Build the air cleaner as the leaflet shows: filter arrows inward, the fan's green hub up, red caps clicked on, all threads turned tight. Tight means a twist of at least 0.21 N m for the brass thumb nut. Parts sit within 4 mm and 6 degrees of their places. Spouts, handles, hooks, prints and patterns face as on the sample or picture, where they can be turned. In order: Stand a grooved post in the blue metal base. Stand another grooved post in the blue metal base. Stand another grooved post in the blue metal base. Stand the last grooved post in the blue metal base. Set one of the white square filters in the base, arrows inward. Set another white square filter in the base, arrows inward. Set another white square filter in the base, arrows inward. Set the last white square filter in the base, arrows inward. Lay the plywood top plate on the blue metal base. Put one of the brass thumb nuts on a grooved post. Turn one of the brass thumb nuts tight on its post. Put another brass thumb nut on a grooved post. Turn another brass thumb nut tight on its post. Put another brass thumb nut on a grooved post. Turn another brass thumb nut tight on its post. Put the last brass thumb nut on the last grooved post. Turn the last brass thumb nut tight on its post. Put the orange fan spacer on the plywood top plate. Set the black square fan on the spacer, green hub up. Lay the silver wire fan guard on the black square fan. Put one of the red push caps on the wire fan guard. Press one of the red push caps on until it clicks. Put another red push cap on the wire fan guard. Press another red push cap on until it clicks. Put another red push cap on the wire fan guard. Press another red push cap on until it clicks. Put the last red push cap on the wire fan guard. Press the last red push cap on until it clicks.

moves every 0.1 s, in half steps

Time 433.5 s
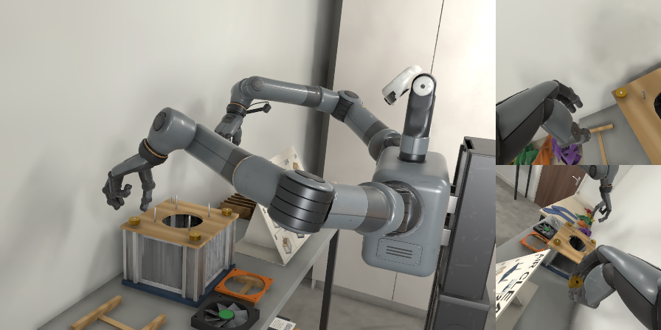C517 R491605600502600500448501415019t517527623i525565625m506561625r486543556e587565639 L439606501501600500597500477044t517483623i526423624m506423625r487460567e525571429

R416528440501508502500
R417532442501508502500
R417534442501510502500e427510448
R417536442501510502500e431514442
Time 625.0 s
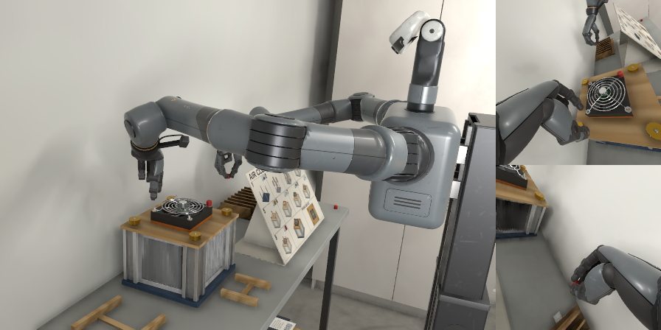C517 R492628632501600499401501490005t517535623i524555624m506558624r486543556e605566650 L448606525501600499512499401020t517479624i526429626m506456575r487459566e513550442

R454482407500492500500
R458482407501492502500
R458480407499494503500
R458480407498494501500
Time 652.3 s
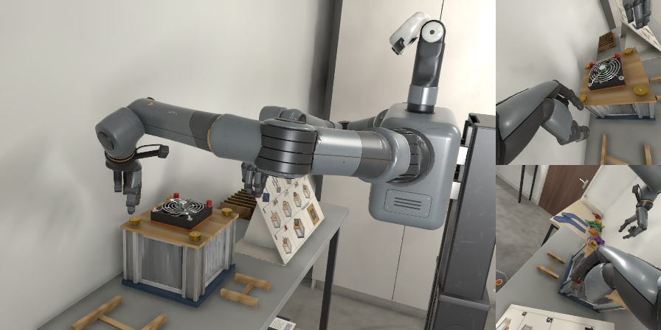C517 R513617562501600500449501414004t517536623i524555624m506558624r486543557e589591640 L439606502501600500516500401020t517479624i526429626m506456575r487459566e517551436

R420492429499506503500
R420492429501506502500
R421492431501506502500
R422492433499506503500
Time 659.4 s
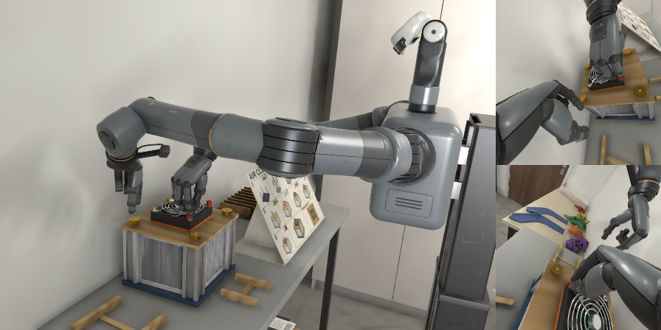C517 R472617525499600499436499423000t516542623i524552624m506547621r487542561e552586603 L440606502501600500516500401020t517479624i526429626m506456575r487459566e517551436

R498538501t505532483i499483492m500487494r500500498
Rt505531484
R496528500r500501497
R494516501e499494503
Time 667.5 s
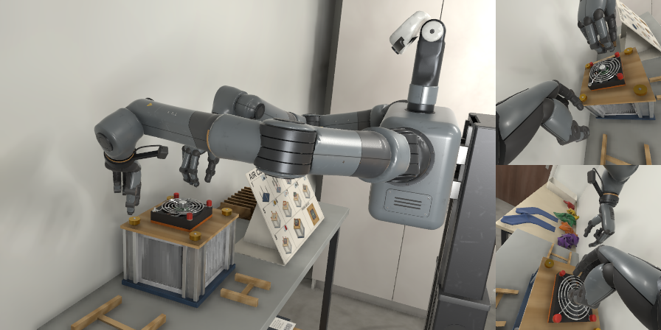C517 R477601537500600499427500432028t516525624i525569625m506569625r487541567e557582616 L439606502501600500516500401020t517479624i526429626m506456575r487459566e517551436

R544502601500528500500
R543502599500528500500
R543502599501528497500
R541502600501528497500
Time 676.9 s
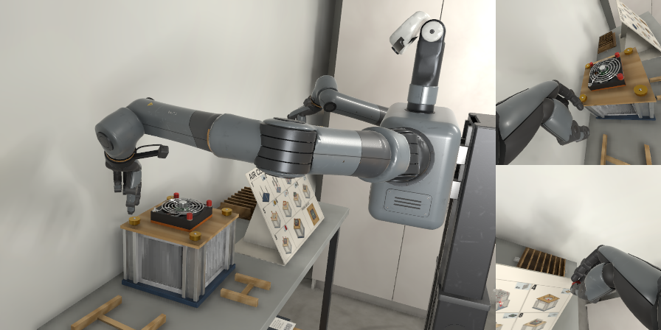C517 R551600662501600500435500576004t516536623i524555625m506559626r486543556e655580640 L439606502501600500516500401020t517479624i526429626m506456575r487459566e517551436

R432498417500492500500e453444531
R429500416498492501500e446430530
R433500419499492503500e447416523
R448498436499494503500e453420513
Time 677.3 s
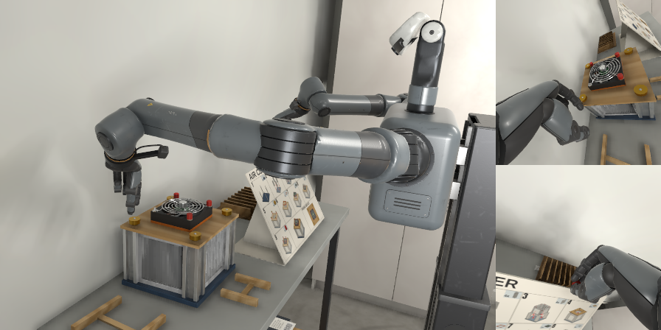C517 R536601644501600501431500572004t516536623i524555625m506559626r486543556e644564646 L439606502501600500516500401020t517479624i526429626m506456575r487459566e517551436

R462498452498494501500
R469498462e465454506
R470500465499496503500e459510511
R454500451499494503500t502515495i500494498m500488495e435566522
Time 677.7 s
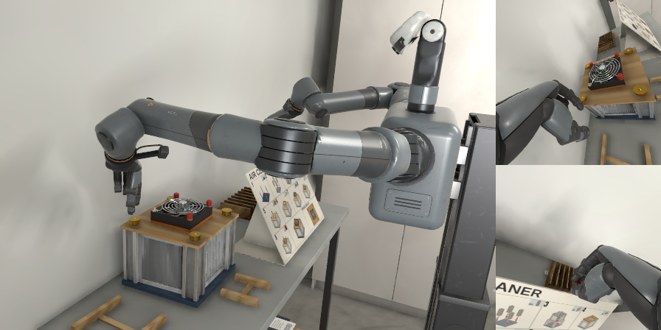C517 R529600635500600500429500570004t516536623i524555625m506559626r486543556e635556648 L439606502501600500516500401020t517479624i526429626m506456575r487459566e517551436

R439502432498492501500t501513496i500495498m500489495
R430500418500492500500
R427500413500492500500t501516494i500493497m500488494e382550499
R429498412500492500500t502518493
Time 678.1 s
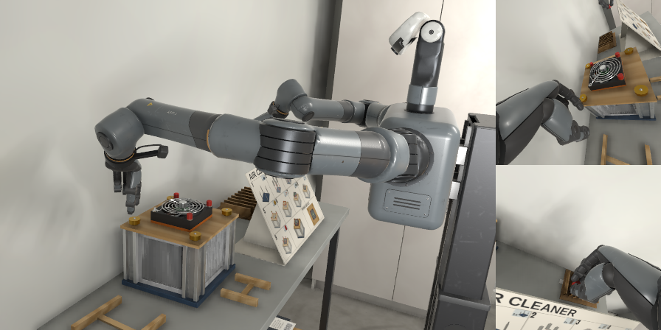C517 R514601618500600500425500566004t516535624i524554624m506558625r486543556e612572650 L439606502501600500516500401020t517479624i526429626m506456575r487459566e517551436

R433496415501492502500t502520493i499492497m500487494
R435498418501492502500
R433500419498492501500t502519493
R430502418498490501500
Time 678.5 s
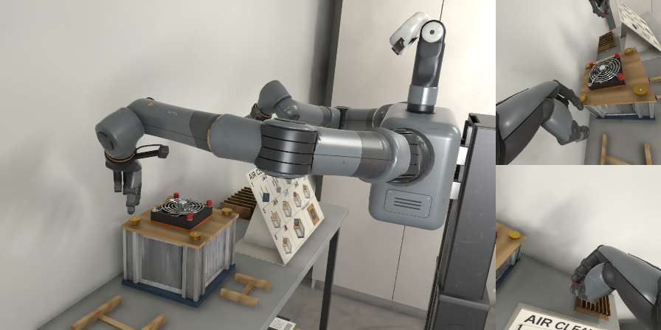C517 R499600600500600500421500561004t516536623i524554624m506558626r486543556e588578644 L439606502501600500516500401020t517479624i526429626m506456575r487459566e517551436

R432502417500490500500e413502453
R432504417501492502500e418494448
R432506417499492503500
R435512418498492501500
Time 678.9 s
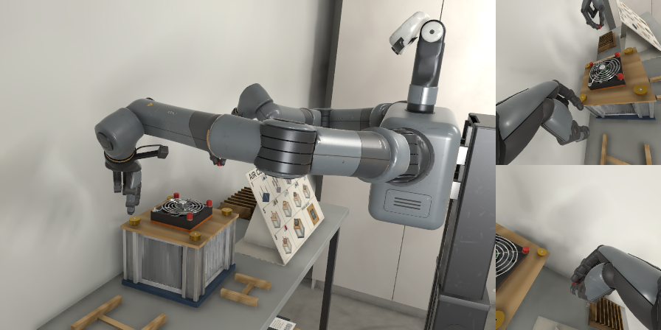C517 R484602581501600500417500556004t516536623i524554624m506558626r486543556e570578632 L439606502501600500516500401020t517479624i526429626m506456575r487459566e517551436

R434514421498492501500
R433518419499492503500
R433520419499492503500
R434520421498492501500e449488425
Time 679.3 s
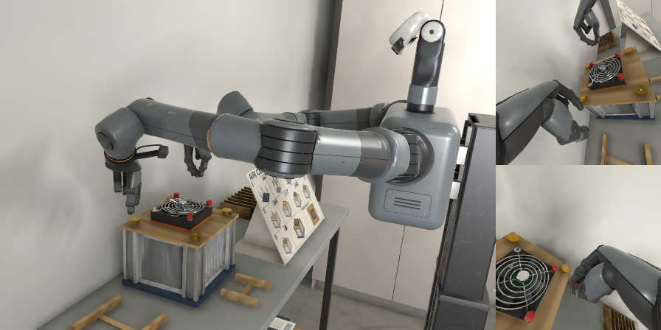C517 R470606563501600500414501551004t516536623i524554624m506558626r486543556e556577616 L439606502501600500516500401020t517479624i526429626m506456575r487459566e517551436

R434520421498492501500e454484422
R434520421499492503500e460488415
R434522421499492503500e465490408
R435520424499492503500e470486404
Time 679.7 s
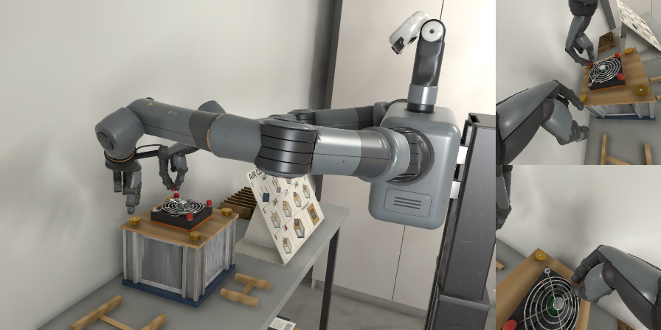C517 R455610546501600500411501545004t516536623i524554624m506558626r486543556e547574597 L439606502501600500516500401020t517479624i526429626m506456575r487459566e517551436

R438520430499494503500
R453520447498494501500
R475522470
R489516490
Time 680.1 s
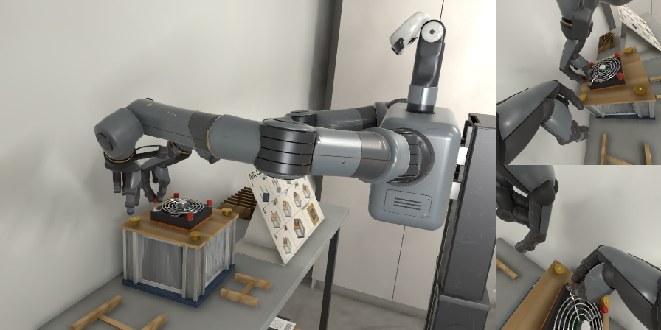C517 R447615535501600500409501542004t516536623i524554624m506558626r486543556e544572579 L439606502501600500516500401020t517479624i526429626m506456575r487459566e517551436

Rt501515495i500495498m500488494
Rt501513496i500496499m500489495
hold
hold
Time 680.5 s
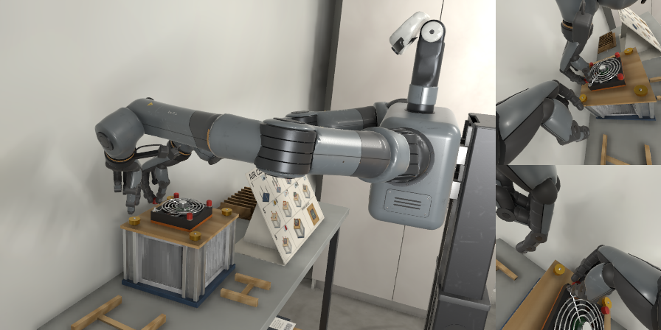C517 R447615536501600500409501542005t516535624i524555625m506558626r486543556e544572578 L439606502501600500516500401020t517479624i526429626m506456575r487459566e517551436

R500506500i500495498
R501514502498500501500
R501516502
R501514502
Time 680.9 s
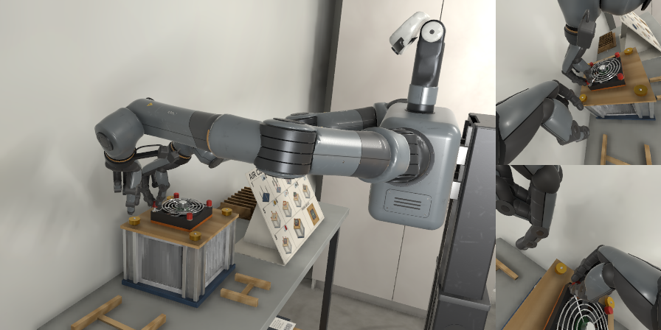C517 R447618536500600499409501542005t516535624i524554624m506558626r486543556e544574579 L439606502501600500516500401020t517479624i526429626m506456575r487459566e517551436

R500510500
hold
hold
hold
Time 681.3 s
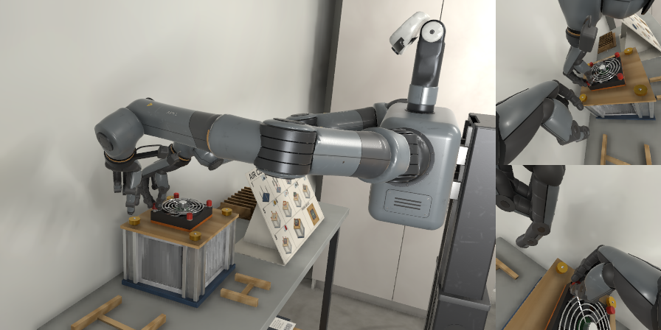C517 R447619535500600499409501542005t516535624i524554624m506558626r486543556e544574579 L439606502501600500516500401020t517479624i526429626m506456575r487459566e517551436

R501502502
hold
R500502500
hold
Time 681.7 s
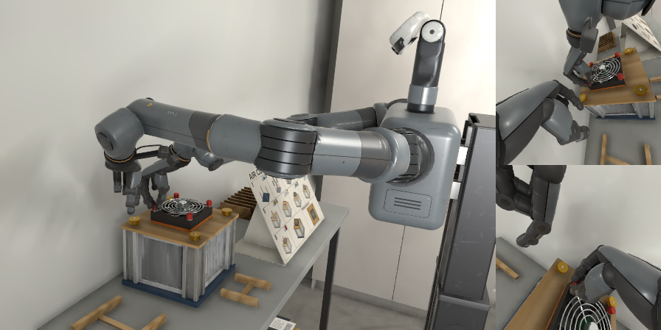C517 R446619535500600499409501542005t517535624i524554624m506558626r486543556e544574578 L439606502501600500516500401020t517479624i526429626m506456575r487459566e517551436

R501500502
hold
Rt501511497i500497499m500492496
Rt500504499i500499500m500497499
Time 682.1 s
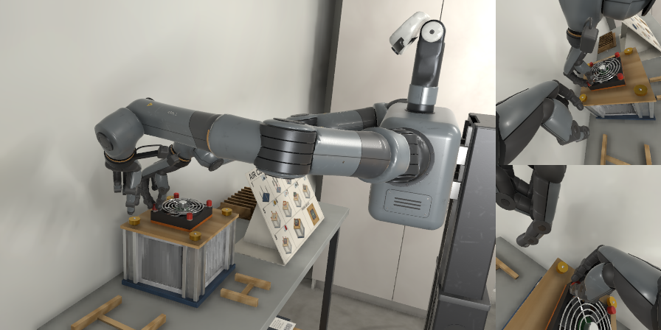C517 R447619535500600499409501542005t517535624i524554624m506558626r486543556e544574579 L439606502501600500516500401020t517479624i526429626m506456575r487459566e517551436

Rt500499500i500501500m500501500
Rt500499500i500501500
Rt500498500i500502500m500502500
Rt500498500i500503500m500502500
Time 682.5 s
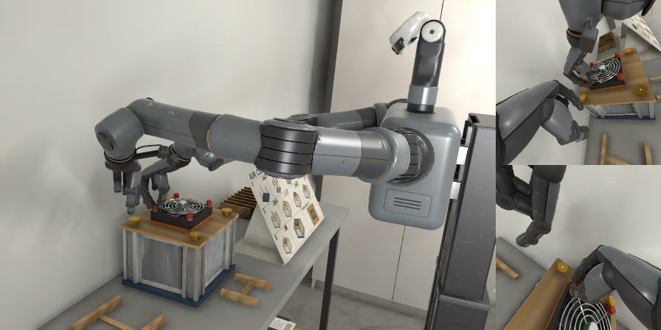C517 R447619536500600499409501542010t517532624i524556625m506560626r486543556e544574579 L439606502501600500516500401020t517479624i526429626m506456575r487459566e517551436

Rt500495500i501508500m500506500r500499502
Rt500493499i501512499m500508499r500498505
Rt500495499i501509500m500506499r500497506
Rr500498507
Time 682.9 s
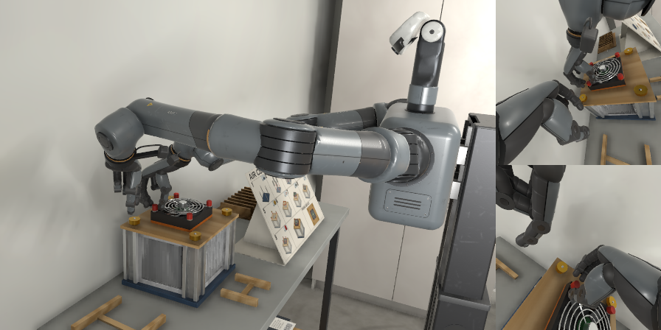C517 R447619536500600499409501542025t517526623i525567624m506567625r487541561e544574579 L439606502501600500516500401020t517479624i526429626m506456575r487459566e517551436

Ri500501501r500499505
Rr500500504
Ri500499500m500499500
R500492500
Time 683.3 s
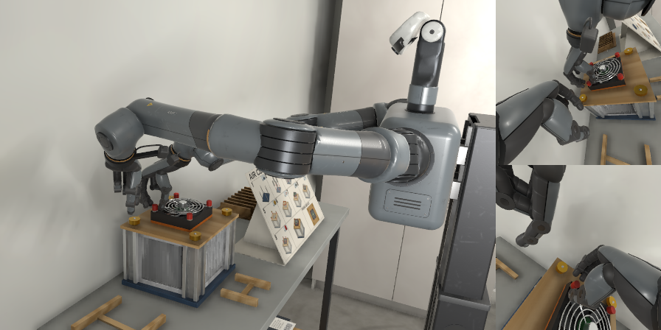C517 R447619536500600499409501542025t516526623i525567625m506567625r487540566e544574579 L439606502501600500516500401020t517479624i526429626m506456575r487459566e517551436

R500484500r500500501
R502482499
R502484499
R501490502
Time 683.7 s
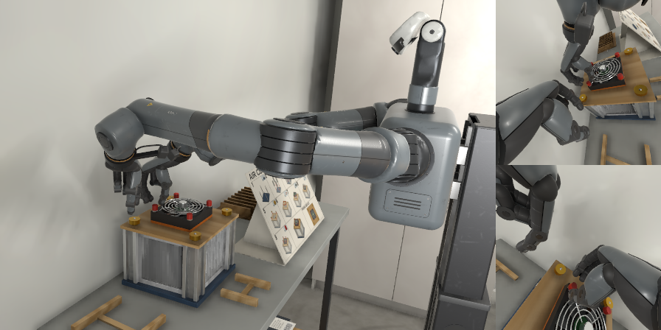C517 R447616535500600499409501542024t516526623i525567625m506567625r487540567e544573579 L439606502501600500516500401020t517479624i526429626m506456575r487459566e517551436

hold
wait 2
Rt500504501i500495500m500494500
hold
Rt500504500i500495500m500494500
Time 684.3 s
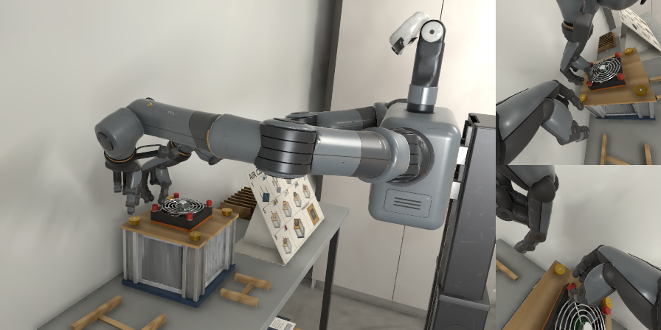C517 R447615536500600499409501542018t517528624i525564625m506563625r487540567e544573579 L439606502501600500516500401020t517479624i526429626m506456575r487459566e517551436

Rt500506500i499495500m500494500
Rt500506500i500495500m500494500
Ri499495500m500494500
Rt500506500i499494500m500494500
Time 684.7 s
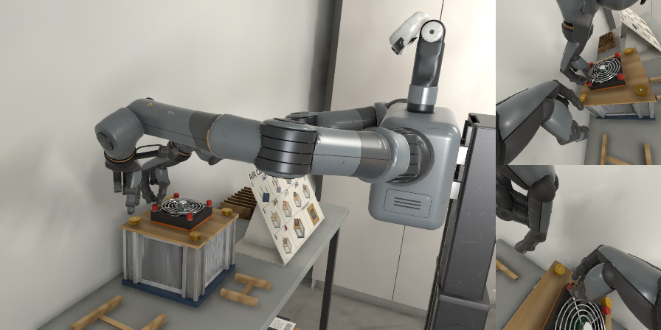C517 R447615536500600499409501542006t517534624i524558625m506556625r487540567e544573579 L439606502501600500516500401020t517479624i526429626m506456575r487459566e517551436

Rt500506500i499494500
Rt500506500i499495500
Rt501504499i500497499m500497499
Rt502514495i499492497m500493496r500500498
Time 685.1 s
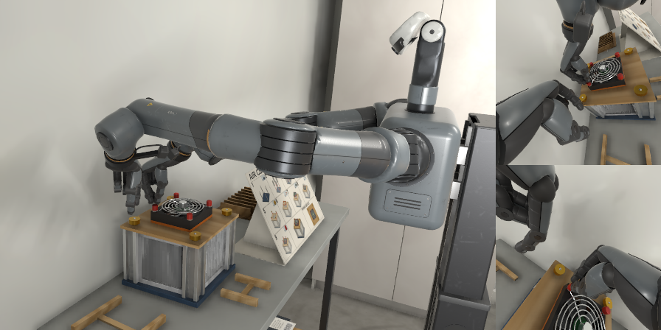C517 R447615536500600499409501542000t517540624i524553625m506552625r487540567e544573579 L439606502501600500516500401020t517479624i526429626m506456575r487459566e517551436

Rt502520492i499489496m500491495r500500497
Rt504527487i499485494m500488493
Rt503518492i499489495m500493496r500500497
R500504500t502509497i500494498m500497499r500500497
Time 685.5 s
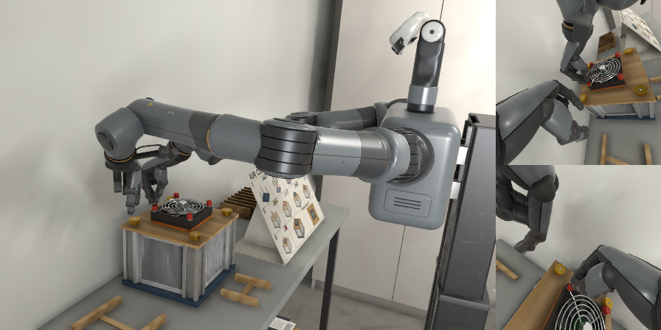C517 R447615536500600499409501542000t516544623i524552625m506548623r487540564e544573579 L439606502501600500516500401020t517479624i526429626m506456575r487459566e517551436

R500514500t500500499i500498499m500501500r500500497
R500520500i500499499m500501500r500500497
R502522499t500501499m500501501r500501498
R502530499t502513495i499493497m500497499r500501499
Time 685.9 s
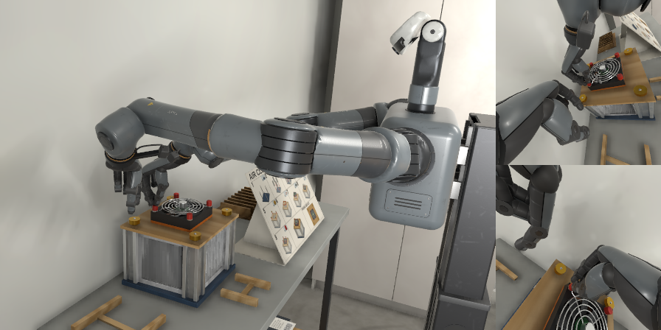C517 R447617536500600499409500542000t516541623i524552624m506548622r487541560e544574579 L440606502501600500516500401020t517479624i526429626m506456575r487459566e517551436

R500536500t501510497i500494498m500499500r500501501
R498538501t501505499i500497500m500500502
Rt501505499i500496499m500500502r500500502
R496530502t501506499i499494498m500498501
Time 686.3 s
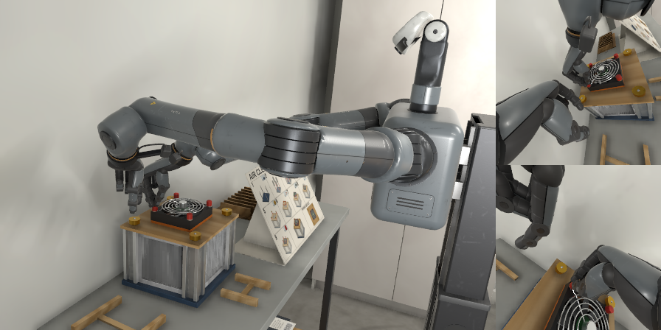C517 R447618536499600499409499542000t517543622i524553625m506546622r487541561e544575578 L440606502500600500516500401020t517479624i526429626m506456575r487459566e517551436

R496516502
R496504502t501508497i499493497m500498500
R497492499t501509497e501488506
R499488498m500499499
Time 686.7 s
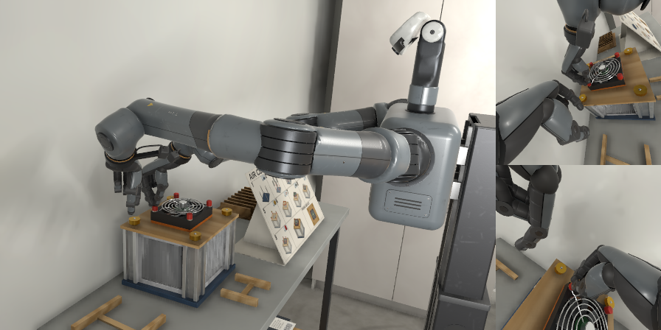C517 R447617536500600499409501542000t517542623i524552625m506547623r487541562e544573579 L439606502501600500516500401020t517479624i526429626m506456575r487459566e517551436

R500490500t501511496i499493497
Rt501512495i499492497m500497498
Rt501513495r500500499
Rt502514495i499491497m500496498
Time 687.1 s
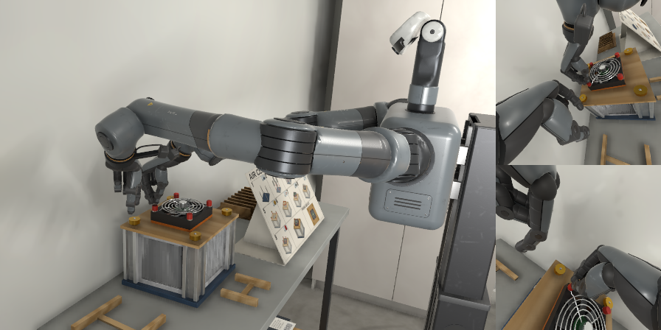C517 R447616536500600499409501542000t517543623i524552625m506548623r487541562e544573579 L439606502501600500516500401020t517479624i526429626m506456575r487459566e517551436

Rt502511496i499493497m500498498
Rt501500499i500502499m500506500r500499502
Rt500488501i501511500m500512501r500499505
Rt499483501i501515501m500517502r500499505
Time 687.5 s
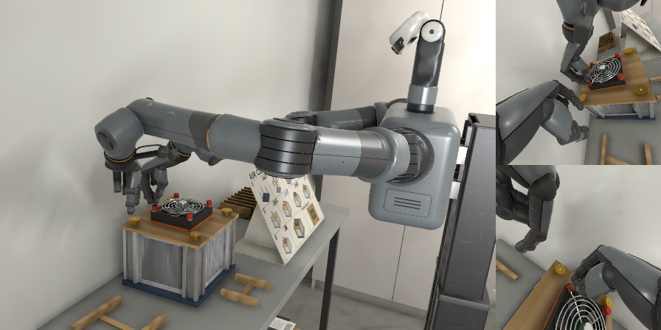C517 R446616536500600499409501542000t517543622i524554625m506551623r487541562e544572579 L439606502501600500516500401020t517479624i526429626m506456575r487459566e517551436

Rt500485501i501512500m500514502r500500504
hold
Rt500497500
hold
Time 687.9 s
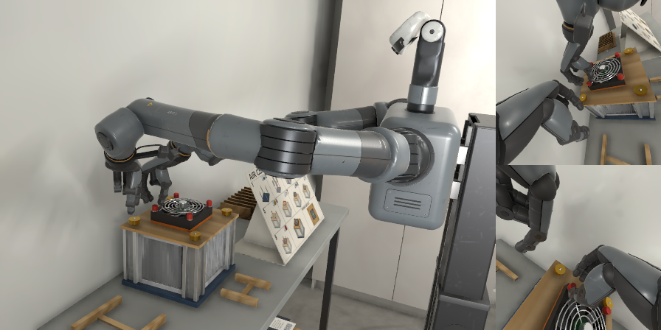C517 R446616536500600499409501542024t517527624i525567625m506567625r487540567e544572579 L439606502501600500516500401020t517479624i526429626m506456575r487459566e517551436

hold
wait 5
R502504499
R502512499
R500518500
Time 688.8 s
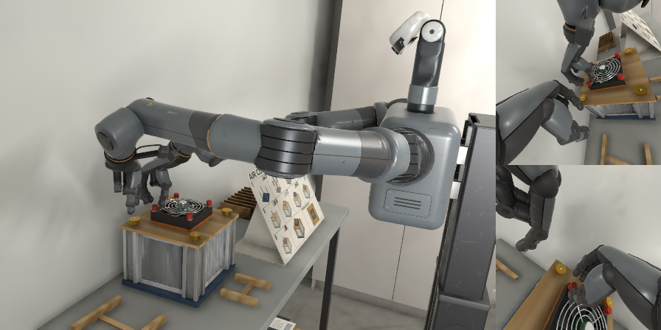C517 R447616535500600499409501542024t517526624i525567625m506567625r487540567e544573579 L439606502501600500516500401020t517479624i526429626m506456575r487459566e517551436

R499520503
R500514500
R502506499
hold
